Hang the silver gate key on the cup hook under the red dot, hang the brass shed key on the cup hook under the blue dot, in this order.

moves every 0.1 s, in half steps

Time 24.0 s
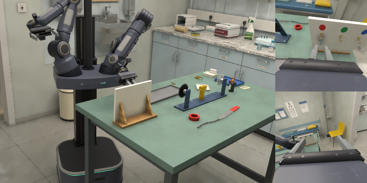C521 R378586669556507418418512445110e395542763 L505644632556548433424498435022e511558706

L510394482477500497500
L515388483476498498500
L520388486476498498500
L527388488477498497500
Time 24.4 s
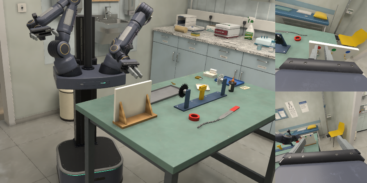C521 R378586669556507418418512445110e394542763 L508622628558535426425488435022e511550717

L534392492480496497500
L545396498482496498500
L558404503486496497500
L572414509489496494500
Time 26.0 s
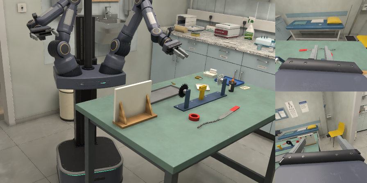C521 R378586669556507418418512445110e394542763 L572603657568537437428515432022e510539756

L553554582524500502500
L547556585524500502500
L543558586524500505500
L539560590522500506500
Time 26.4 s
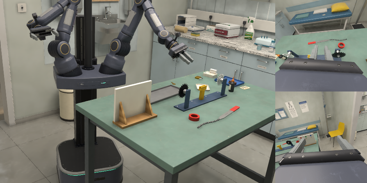C521 R378586669556507418418512445110e394542763 L583615674567549444428525436022e509538759

L533560590521500508500
L526560591520500509500
L520560594521500510500
L512554585518502510500
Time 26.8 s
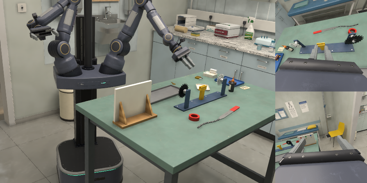C521 R378586669556507418418512445110e394542763 L589627693563561452426530440022e510539761

L507542568514502509500
L504536560510500507500
L501534554507502507500
L499534554507502507500
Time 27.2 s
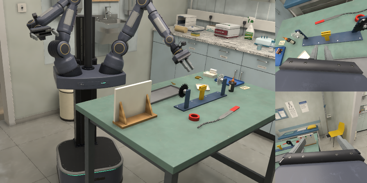C521 R378586669556507418418512445110e394542763 L590635705559568456423530444022e512540765

L497534558507502510500
L496532554507502510500
L494532558507502510500
L488540569507502513500
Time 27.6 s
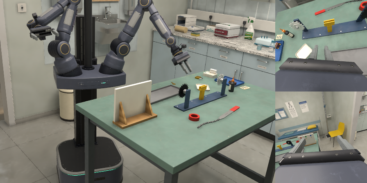C521 R378586669556507418418512445110e394542763 L590642716554573459420528446022e514543773

L481548584505504514500
L474550591504506516500
L469548590502504517500
L470538573500504514500e493514539
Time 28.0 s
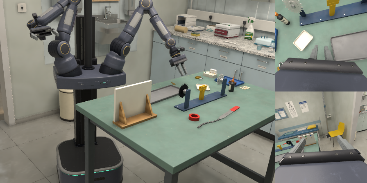C521 R378586669556507418418512445110e394542763 L585653735543581460416520450022e515548787

L473526550497504511500e494502508
L476520539497504508500e497496494
L478518538497504508500e500496494
L471520545496504510500e500498497
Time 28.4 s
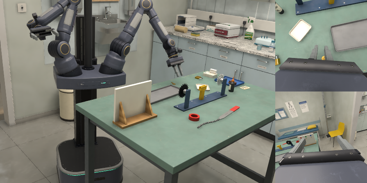C521 R378586669556507418418512445110e395542763 L580658745536583457413512452022e514548788

L458524557491506511500
L453524558487506510500
L459516544487504507500
L469508532490504504500
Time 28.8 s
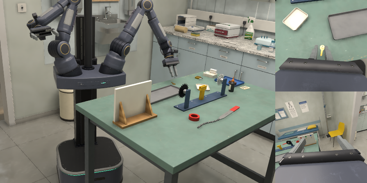C521 R378586669556507418418512445110e395542763 L572663756529581449411503454022e514549789

L483504517494502503500e506500494
L490502507497502503500e507500490
L496500501e506500492
Le503498494
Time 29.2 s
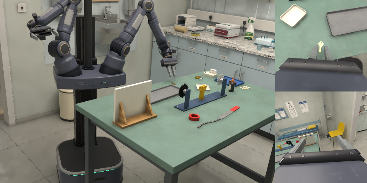C521 R378586669556507418418512445110e395542763 L570664759527580446410500456022e515549788

hold
hold
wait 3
L497498497
hold
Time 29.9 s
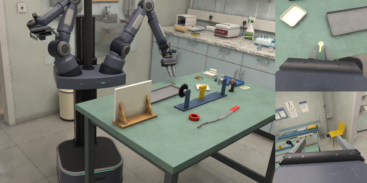C521 R378586669556507418418512445110e394542763 L570663759527580446410500456022e516549788

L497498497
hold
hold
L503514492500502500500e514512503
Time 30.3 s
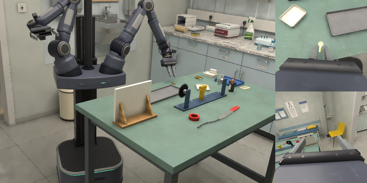C521 R378586669556507418418512445110e394542763 L570664758527580446410500456022e515548788

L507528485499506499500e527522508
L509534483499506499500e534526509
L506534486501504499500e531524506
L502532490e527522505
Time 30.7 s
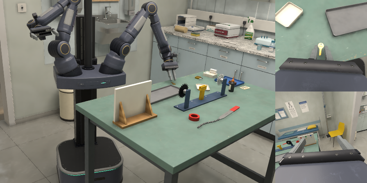C521 R378586669556507418418512445110e395542763 L571671755525580445409500459022e522553789

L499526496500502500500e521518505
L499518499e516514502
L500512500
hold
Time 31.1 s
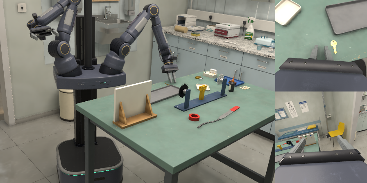C521 R378586669556507418418512445110e395542763 L571675755524579444408500460022e525557790

hold
hold
L497484500e495484480
L494466497503498500500e487468463
L482462484501492499500e476462460
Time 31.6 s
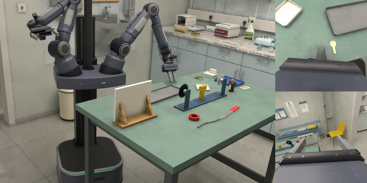C521 R378586669556507418418512445110e395542763 L571671755525580445409500459022e524553786

L468474475500484500500e474466467
L463492472500482500500e484480477
L468508478500484500500e496494493
L478522485
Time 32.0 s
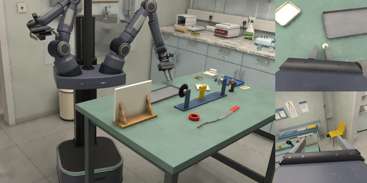C521 R378586669556507418418512445110e395542763 L565669750531580448414500449022e520549781

L490528493
L497526497
L500518500500500500500
hold
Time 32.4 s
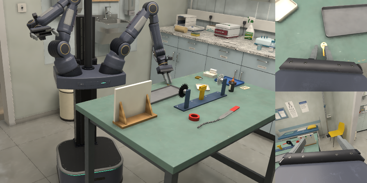C521 R378586669556507418418512445110e395542763 L564674749531579448414500448022e523552785

hold
hold
L499490501
L497474500501498501500
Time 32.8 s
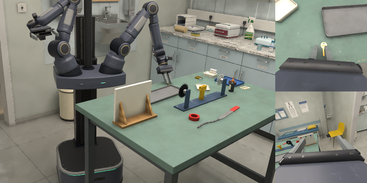C521 R378586669556507418418512445110e394542762 L564674749531580448415500448022e523552784

L494464497500494500500
L487466495500490500500
L484476498500490500500
L487486498500490500500
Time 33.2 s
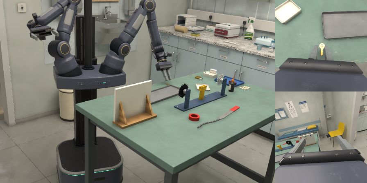C521 R378586669556507418418512445110e395542763 L562667749534580450418500443022e517546779

L490492498500492500500
L493494498e495492486
L496496498500498500500
hold
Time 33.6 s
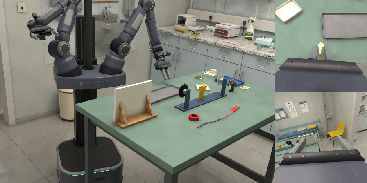C521 R378586669556507418418512445110e395542763 L560666749536580452420500440022e516545777

hold
L500514497501500499500
L502530493
L502534493
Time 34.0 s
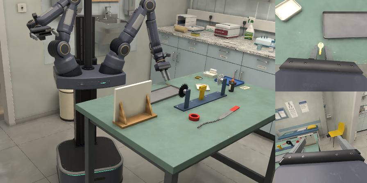C521 R378586669556507418418512445110e395542763 L561669748536580452420500440022e519547779

L502528496
L499522499
L499514499
L500506500
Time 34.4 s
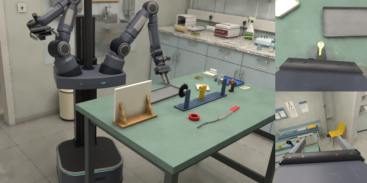C521 R378586669556507418418512445110e395542763 L561674747536580452420500440022e523551782

hold
hold
L497500500500498500478
hold
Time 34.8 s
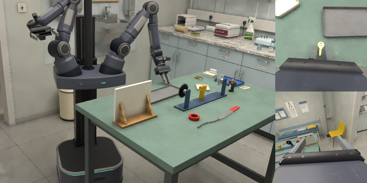C521 R378586669556507418418512445110e395542763 L561675747537580452420500440022e523551782

hold
hold
hold
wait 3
L500492500
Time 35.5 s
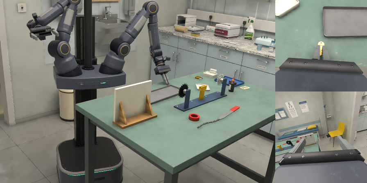C521 R378586669556507418418512445110e395542763 L561675747537580452421500439007e523551782

L500482500
L500466497
L504452496501500499500
L527442482506502492500
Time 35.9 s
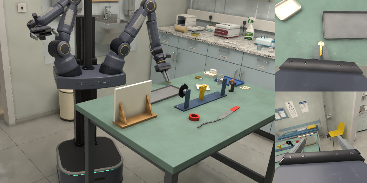C521 R378586669556507418418512445110e395542763 L561668747537580453421501439007e518546778

L556438466510502485500
L569434451510502482500
L569428442506502480500
L561426436503502480500
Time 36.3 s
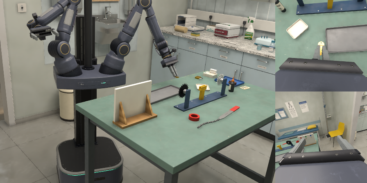C521 R378586669556507418418512445110e395542763 L574655738546578457420514441007e511540770

L556424431499500482500
L549426426496500482500
L544426422495500483500
L539424419492502486500
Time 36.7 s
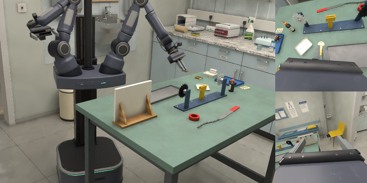C521 R378586669556507418418512445110e395542763 L585640722555571456423523441007e506538767

L530424416490502487500
L522424413488502487500
L516424413486500488500
L512424408485502490500
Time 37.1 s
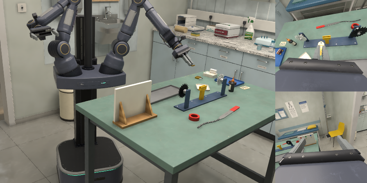C521 R378586669556507418418512445110e395542763 L590626707560563450424525440007e505537766

L507426408485502493500
L502426407483502494500
L497424407483502494500
L490426408482502495500
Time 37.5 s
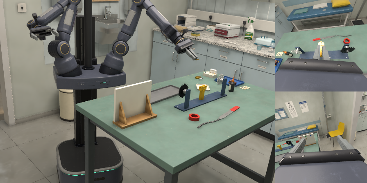C521 R378586669556507418418512445110e395542763 L591609685562553442424521438007e507538766

L484426408480504497500e523510503
L478428407480504499500
L475430410480502499500
L468430406480504502500
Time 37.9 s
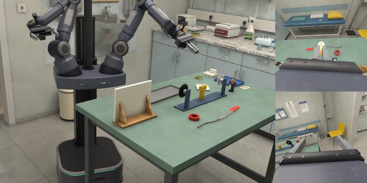C521 R378586669556507418418512445110e395542763 L587595665561544434423513437007e512540766

L465432411480504502500
L458432410480504505500
L457436414480502505500
L462448431484502504500
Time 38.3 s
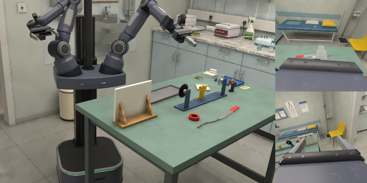C521 R378586669556507418418512445110e395542763 L580583649559537428422503438000e520544762

L480476470493502501500
hold
hold
L499498501500500500500 B499501499
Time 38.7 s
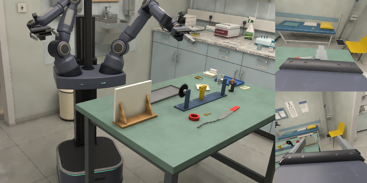C521 R378586669556507418418512445110e395542763 L576578642557534426421499438000e521545760

B497503494
B494506485
B490510476
B485515468
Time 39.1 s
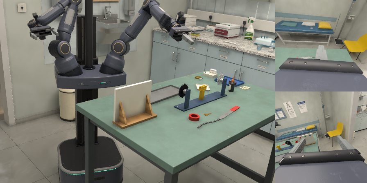C521 R376586673553507416415512448110e396542767 L573578639554535424419499442000e523545759

B481519460
B479522452
B476525443
B473528437
